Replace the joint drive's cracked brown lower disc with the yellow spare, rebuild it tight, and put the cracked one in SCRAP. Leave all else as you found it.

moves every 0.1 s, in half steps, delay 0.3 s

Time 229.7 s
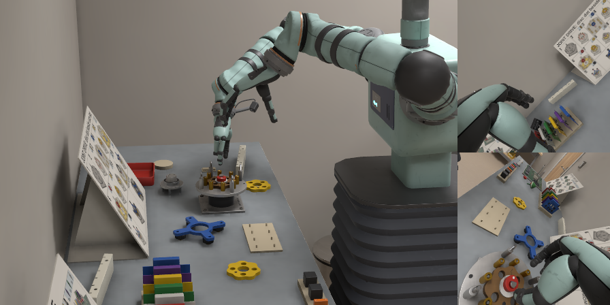C520 R498679739500600500473501404025t513513604i513565605m505537562e550604807 L514612617500600500599500512081t513510603i518411604m503410605e585577563

R502498500
R502500500
R502508500
R502516500
R502528502
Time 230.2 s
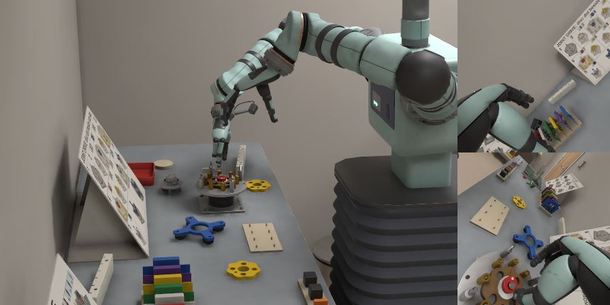C520 R498680739500600500473500404025t513513604i513565605m505537562e550604807 L514612617500600500599500512081t513510603i518411604m503410605e585577563

R502534502
R502532500
R502524500
R502518500
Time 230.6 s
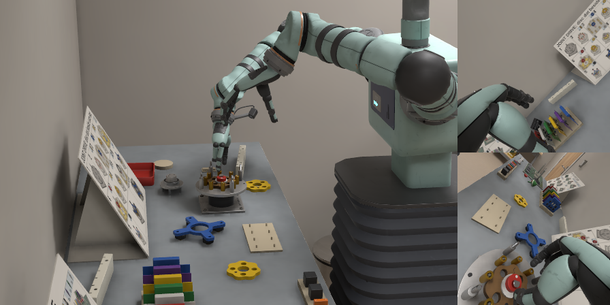C520 R498685739500600500473500404025t513513604i513565605m505537562e549608806 L514612617500600500599500512081t513510603i518411604m503410605e585577563

R502512500
R502506500
hold
hold
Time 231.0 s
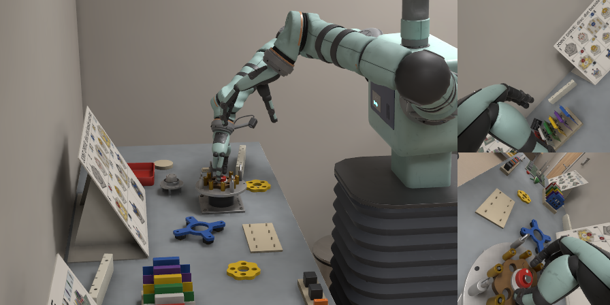C520 R498691739500600500473500404025t513513604i513565605m505537562e548611805 L514612617500600500599500512081t513510603i518411604m503410605e585577563

hold
Rt500505500i500496500
hold
Ri500496500
Rt500504500i500496500
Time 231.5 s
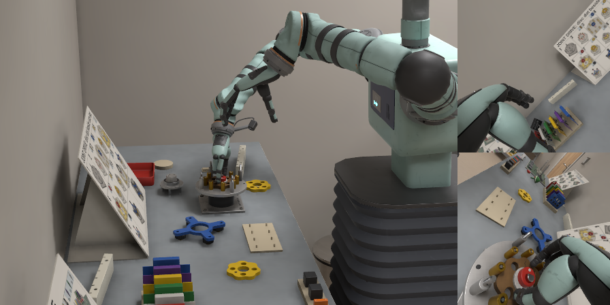C520 R498691739500600500473500404024t513514604i513564605m505537562e548611805 L514612617500600500599500512081t513510603i518411604m503410605e585577563

hold
Rt500503500i500496500
Rt500503500
Rt500503500i500497500
